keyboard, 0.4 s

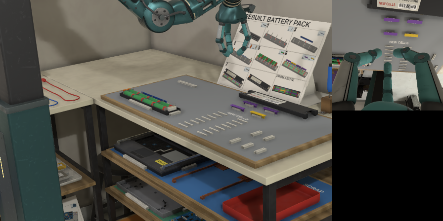R 185 382 1692, 1 100 1, 15 1 -99, 28, tips 0 -22 152, 19 11 152, -19 11 152. Base. Camera 594, -2 32 95, 100 6 0

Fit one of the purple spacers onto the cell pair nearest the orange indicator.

> d13 f3 s2 e3 j1 x1
